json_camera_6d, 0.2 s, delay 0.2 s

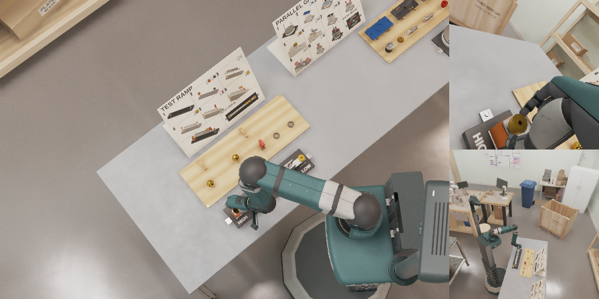R 47 237 2336, 4 35 93, -91 -37 18, 21, tips 15 22 125, 15 72 125, 6 43 74. Base. Camera 2363, -8 -32 -95
{"arm": {"position": [0.047, 0.237, 2.336], "rotation": [-0.408, 0.859, -0.308, -0.912, -0.369, 0.179], "gripper": 0.021, "thumb": [0.015, 0.022, 0.125], "index": [0.015, 0.072, 0.125], "middle": [0.006, 0.043, 0.074]}, "base": [0.000, 0.000, 0.000]}

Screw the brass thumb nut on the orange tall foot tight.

{"arm": {"position": [0.047, 0.240, 2.335], "rotation": [0.242, 0.962, 0.124, -0.969, 0.245, -0.013], "gripper": 0.021, "thumb": [0.015, 0.022, 0.125], "index": [0.015, 0.072, 0.125], "middle": [0.006, 0.044, 0.074]}, "base": [0.000, 0.000, 0.000]}
